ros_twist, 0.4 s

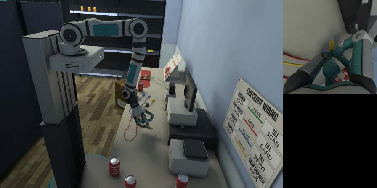R 501 -46 52, 54 -37 -75, -14 -92 36, 30, tips 0 29 99, 25 -8 108, 7 9 136, 17 -23 68, -7 3 134. Base. Camera 507 -940 760, -5 88 -46, 99 9 5

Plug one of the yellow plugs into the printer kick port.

twist: {linear: {x: 0.000, y: -0.004, z: 0.000}, angular: {x: -0.29, y: 0.22, z: 0.48}}
gripper: {position: 0.015}
thumb: {thumb_x: 0.000, thumb_y: 0.000, thumb_z: 0.000}
index: {index_x: 0.000, index_y: 0.000, index_z: 0.000}
middle: {middle_x: 0.000, middle_y: 0.000, middle_z: 0.000}
ring: {ring_x: 0.000, ring_y: 0.000, ring_z: 0.000}
little: {little_x: 0.000, little_y: 0.000, little_z: 0.000}
cmd_vel: {linear: {x: 0.000, y: 0.000}, angular: {z: 0.000}}
